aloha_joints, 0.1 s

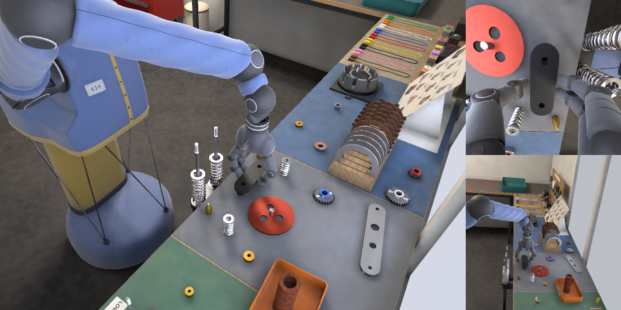R joints 131 14 -129 100 -57 35 -7, 769 -24 48, -1 0 -100, -100 3 1, 47, tips 0 -36 176, 15 33 178, -15 33 178. Torso joints 459. Base. Camera 1088 -664 782, -38 63 -68, 84 54 3
[2.292, 0.245, -2.249, 1.737, -0.998, 0.613, -0.117, 0.31, 0.000, -0.036, 0.176, 0.015, 0.033, 0.178, -0.015, 0.033, 0.178, 0.459, 0.000, 0.000, 0.000]

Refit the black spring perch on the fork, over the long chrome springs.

[2.292, 0.245, -2.249, 1.737, -0.999, 0.614, -0.117, 0.18, 0.000, -0.009, 0.167, 0.015, 0.012, 0.172, -0.015, 0.012, 0.172, 0.459, 0.000, 0.000, 0.000]
